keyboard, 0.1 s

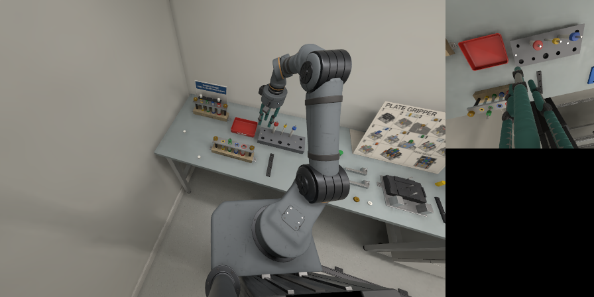R 221 655 582, -1 100 -1, 97 1 22, 41. Camera 826, 0 84 54, 100 0 0

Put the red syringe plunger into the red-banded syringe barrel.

> d20 f2 w9
